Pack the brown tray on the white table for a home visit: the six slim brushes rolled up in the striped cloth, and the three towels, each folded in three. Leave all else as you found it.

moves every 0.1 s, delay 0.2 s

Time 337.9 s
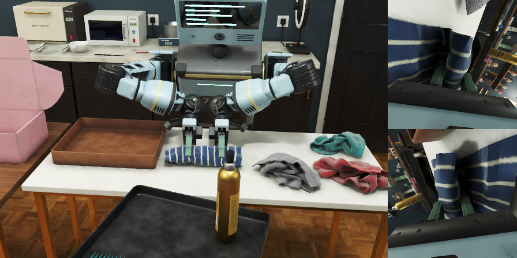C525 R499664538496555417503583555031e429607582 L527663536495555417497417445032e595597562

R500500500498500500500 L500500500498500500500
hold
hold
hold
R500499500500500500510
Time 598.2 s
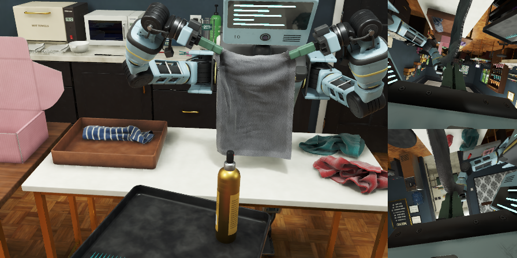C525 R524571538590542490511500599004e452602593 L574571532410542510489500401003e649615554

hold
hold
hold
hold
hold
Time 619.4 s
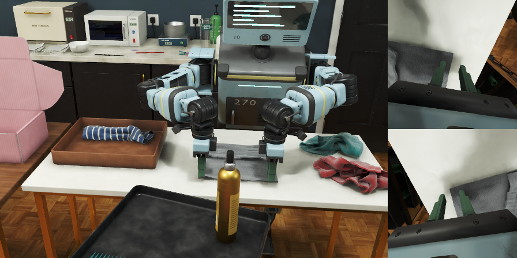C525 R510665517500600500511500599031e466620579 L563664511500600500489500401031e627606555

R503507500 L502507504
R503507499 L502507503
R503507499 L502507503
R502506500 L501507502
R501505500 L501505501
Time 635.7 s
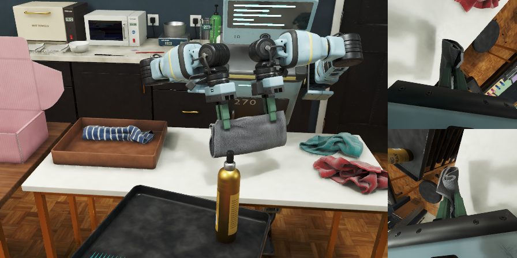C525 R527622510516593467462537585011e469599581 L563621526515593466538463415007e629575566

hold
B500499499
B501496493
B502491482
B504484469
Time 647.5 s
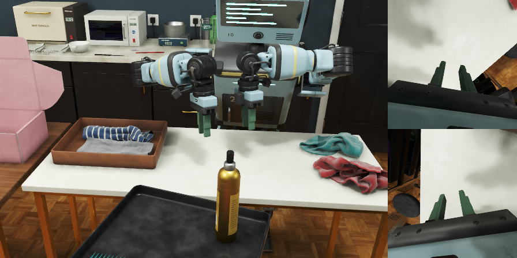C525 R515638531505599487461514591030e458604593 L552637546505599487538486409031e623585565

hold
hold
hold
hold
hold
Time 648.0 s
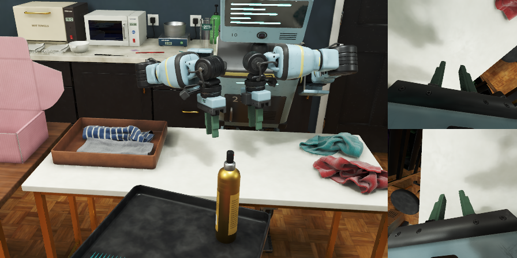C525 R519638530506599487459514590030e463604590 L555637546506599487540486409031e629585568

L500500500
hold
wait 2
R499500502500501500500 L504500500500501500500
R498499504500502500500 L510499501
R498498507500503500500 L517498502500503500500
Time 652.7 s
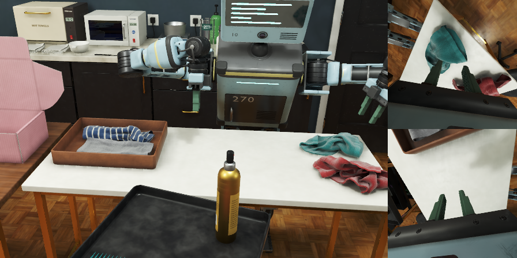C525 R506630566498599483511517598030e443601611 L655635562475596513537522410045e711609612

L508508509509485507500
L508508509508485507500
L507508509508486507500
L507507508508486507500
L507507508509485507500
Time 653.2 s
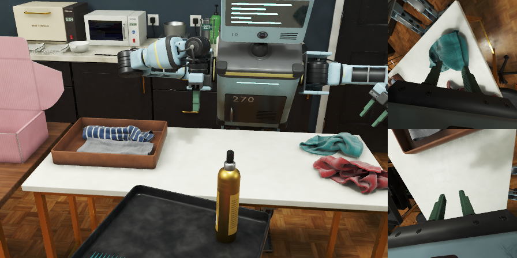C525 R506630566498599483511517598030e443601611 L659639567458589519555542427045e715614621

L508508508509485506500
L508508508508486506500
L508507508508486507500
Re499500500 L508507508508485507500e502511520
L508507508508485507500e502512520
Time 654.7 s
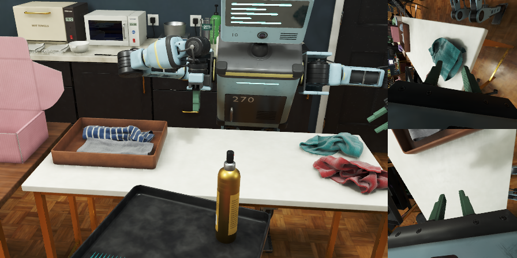C525 R506630566498599483511517598030e443601611 L669649576424565509564576493045e718625647

L499503500500501503500
L498505500501502505500
L497507500501502506497
L496508500501503507500
L495508500501504508500
L495509500502504508500
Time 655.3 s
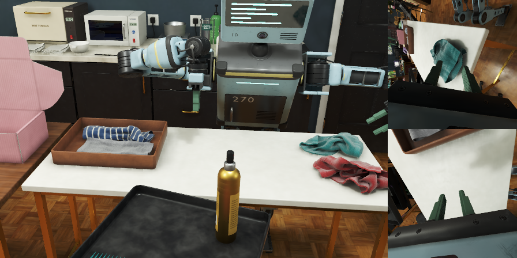C525 R506630566498599483511517598030e443601611 L668651576420559512559580492045e718625647

L496509500502503508500
L496508501501503507500
L496508501501503507500
L496508501501503507497
L495508500501503506500
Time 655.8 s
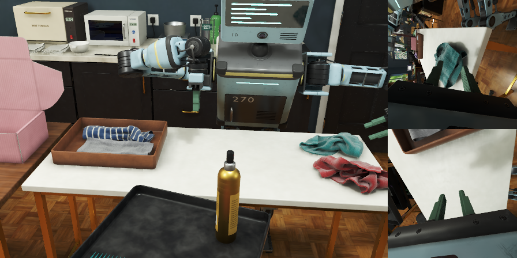C525 R506630566498599483511517598030e443601611 L666655576414547519546588491042e718624643

L494506501501502504500
L493504501500501503500
L492503502500501501500
L491502502
L491502502
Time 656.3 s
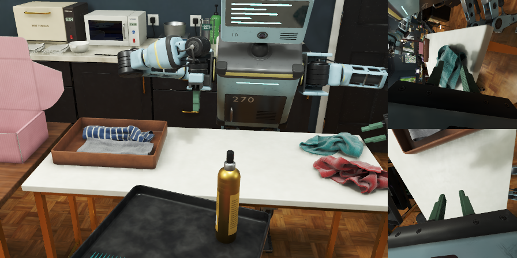C525 R506630566498599483511517598030e443601611 L663659577410538523536593490039e718624640

L492501502
L491500502
L491500502
L492500502
L492500502
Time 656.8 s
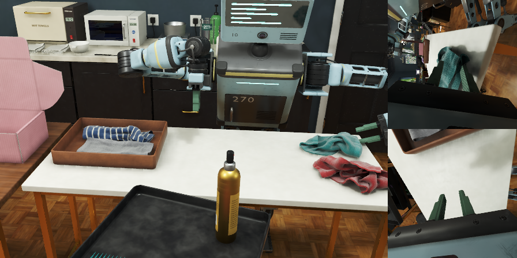C525 R506630566498599483511517598030e443601611 L658659578410538524536593490039e718624640

L492500502
L492500502
L494500501
L497500501
L499500500
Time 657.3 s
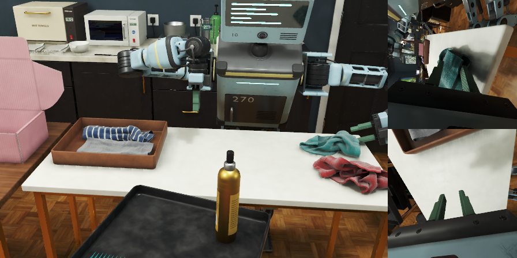C525 R506630566498599483511517598030e443601611 L654659579410538524536593490039e718624640

hold
hold
L500502500
L501504500
L501505500
L501504500
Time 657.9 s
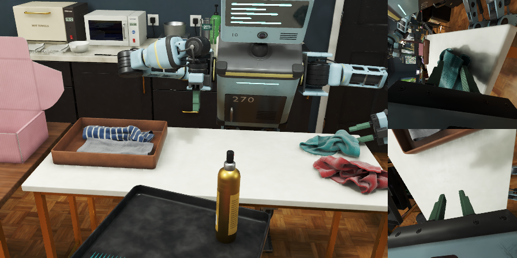C525 R506630566498599483511517598030e443601611 L653660579410538524536593490039e718624640

hold
hold
L500500500
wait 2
L500499500500500501500
L501498499500500502500
L502497498501500503500
L502495498501500504500
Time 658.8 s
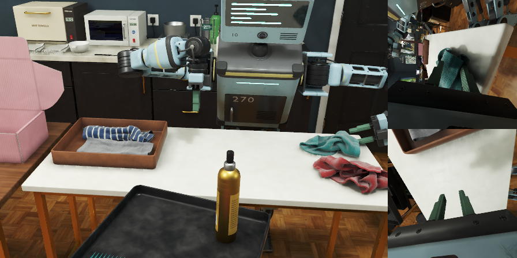C525 R506630566498599483511517598030e443601611 L653661579410537524536593490039e718624640

L502495498501500504500
L502495497501500505500
L501496495501500504500
L499497494501500503500
L497498493501500502500
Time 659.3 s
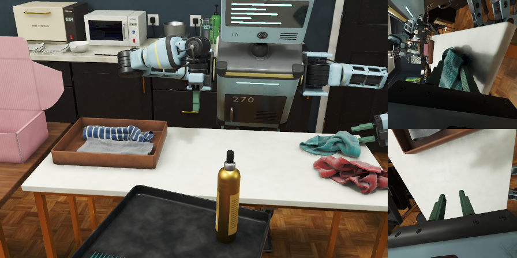C525 R506630566498599483511517598030e443601611 L654659578408530524529595492039e718623639

L496499492
L496500491
L495500490500500501500
L495500490
L495501491
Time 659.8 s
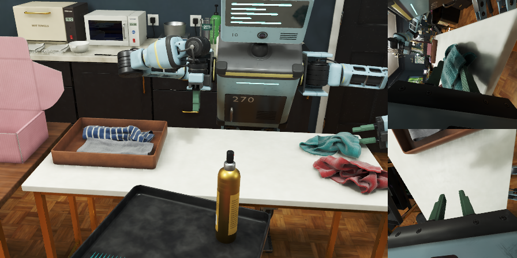C525 R506630566498599483511517598030e443601611 L653658574407527525526596493039e718622634

L496500491500499501500
L496500491
L497500493
L498500494
L498500495
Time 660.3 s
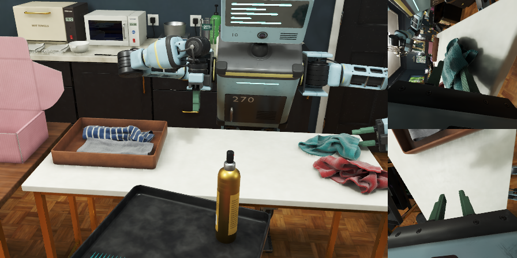C525 R506630566498599483511517598030e443601611 L650658569406525524524597494039e717622628

L497500496
L498500497
L499500497500500501500e499501496
L499500498e499501497
Le499500498
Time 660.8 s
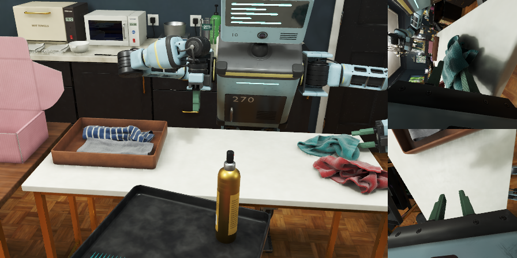C525 R506630566498599483511517598030e443601611 L649658566406525524524597494039e716621626

Le499500499
hold
hold
L500500500500500500494
hold
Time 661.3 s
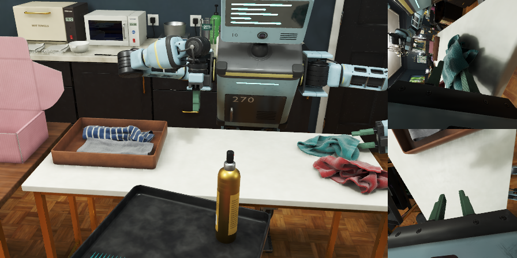C525 R506630566498599483511517598030e443601611 L649658566406524524523597494039e716621625

L500501500500500500497
L500501500500500500494
L500502500e500501501
L500502500500500500494e500501501
L500502500e500501500
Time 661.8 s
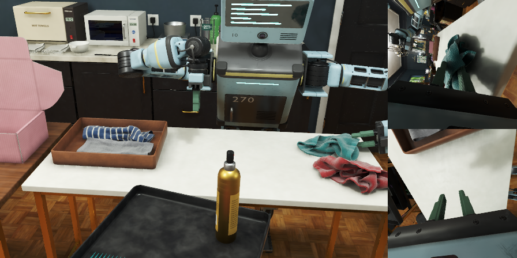C525 R506630566498599483511517598030e443601611 L649658566406524524523597494027e716621625

L500502500500500500494e499500500
L500503500e499500500
L501503500500500500495e499500500
Le499501500
L501502500499500500497
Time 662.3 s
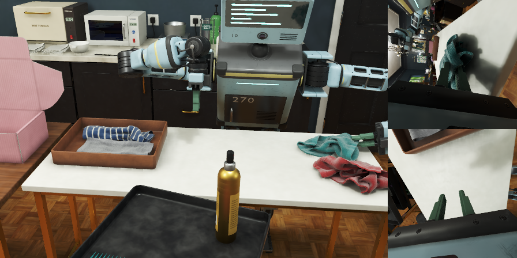C525 R506630566498599483511517598030e443601611 L649659566406524524523597494015e716622625

hold
L500500500500500500497
L500500500
hold
hold
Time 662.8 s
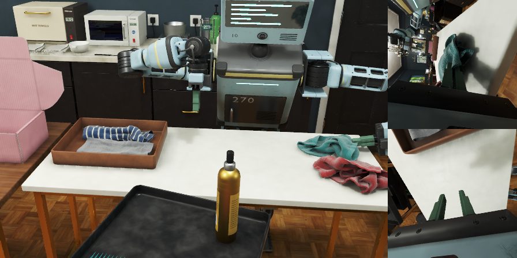C525 R506630566498599483511517598030e443601611 L649660566406524524523597493003e716622625

L499498500
L499494499500499499504
L498490499500499498500
L497486500500499498500
L496482501499499498500
L496478501499498497500
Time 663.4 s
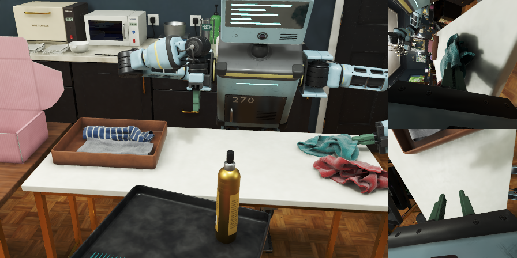C525 R506630566498599483511517598030e443601611 L649658566406526523525597493003e716622626

L495474500499498496500
L495472500499498496500
L494470499499498496500
L492469499500498496500
L490468498500498497500
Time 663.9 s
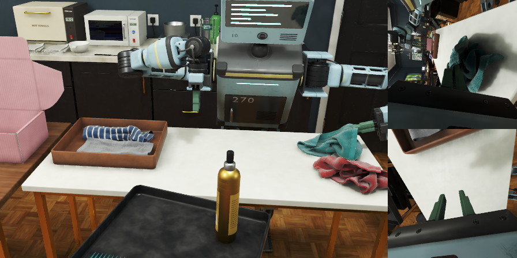C525 R506630566498599483511517598030e443601611 L647646566407532520531595492003e717621630

L489467498499498497500
L488466497499498497500
L486465497499498497500
L484463496500498498500
L483462495500498498500
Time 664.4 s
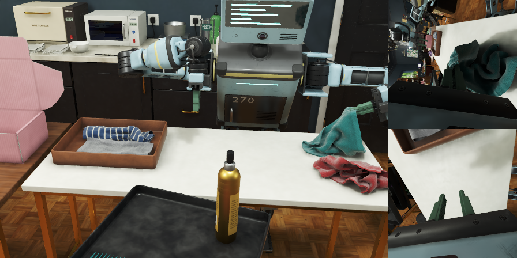C525 R506630566498599483511517598030e443601611 L641628565409539516538592493003e717619629

Re500500499 L482462495500499498500e495495479
L482462495499499498500
L483463494500498498500
L482462495
L481463495500499499500
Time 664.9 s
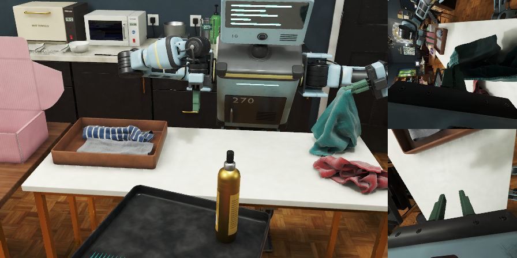C525 R506630566498599483511517598030e443601611 L632608563411543513542590493003e714616619

L481464495499499498500
L479466494499498498500
L477468494
L475470494500499499500
L474472493
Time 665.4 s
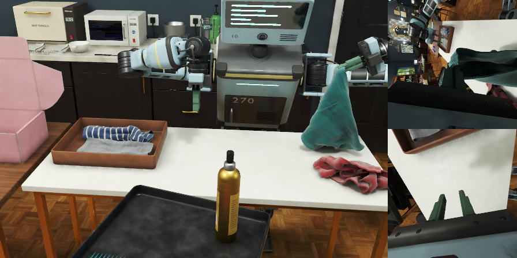C525 R506630566498599483511517598030e443601611 L622589560412546511546589494003e708608605

L472473493e478486473
L470475493e476487473
L469476492e475487475
L469476492e472487475
L469476493
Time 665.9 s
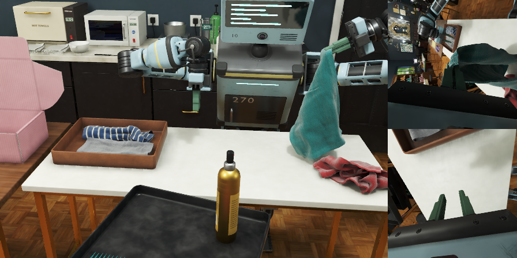C525 R506630566498599483511517598030e443601611 L607573557412547510547588494003e697600591

L469477493e469485479
L469476493e467485480
L469476492
L469476492
L470477493e464484487
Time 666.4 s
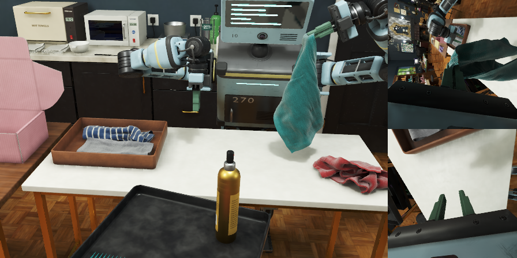C525 R506630566498599483511517598030e443601611 L590560553412547510547588494003e680592579

L472479494
L475481494
L480484495
L484487497
L489491497
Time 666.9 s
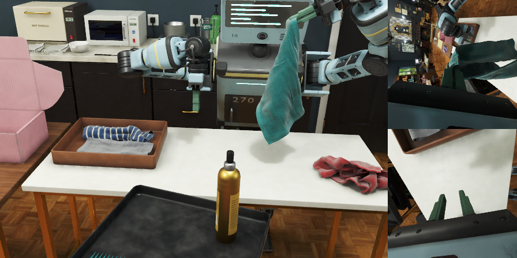C525 R506630566498599483511517598030e443601611 L575548550412547510547588494003e662583574

L493494498
L497497499
L499499500
hold
hold
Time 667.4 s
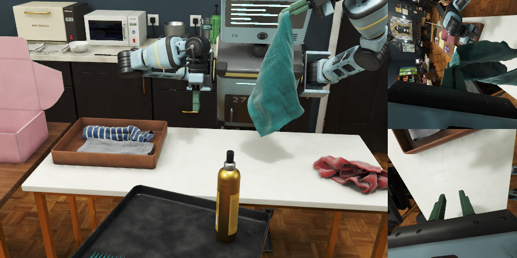C525 R506630566498599483511517598030e443601611 L569544549412547510546588494003e655578574

hold
hold
hold
hold
hold
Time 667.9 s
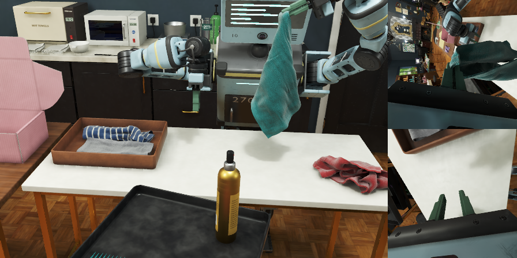C525 R506630566498599483511517598030e443601611 L569544549412547510546588494003e655578574

hold
hold
hold
hold
hold
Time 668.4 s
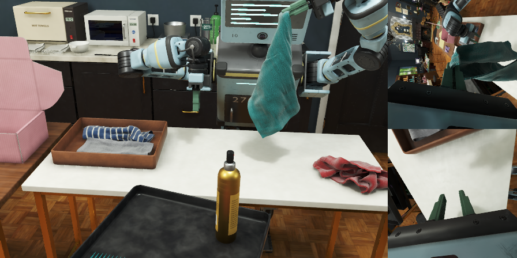C525 R506630566498599483511517598030e443601611 L569544549412547510546588494003e655578574

hold
hold
hold
hold
hold
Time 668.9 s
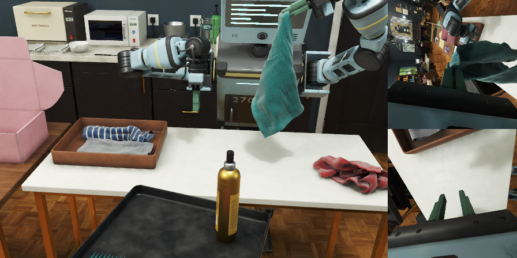C525 R506630566498599483511517598030e443601611 L569544549412547510546588494003e655578574

hold
hold
hold
hold
hold
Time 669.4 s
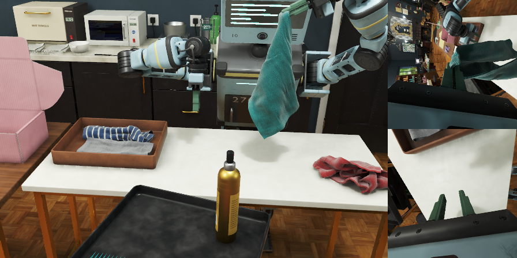C525 R506630566498599483511517598030e443601611 L569544549412547510546588494003e655578574

hold
hold
hold
hold
hold
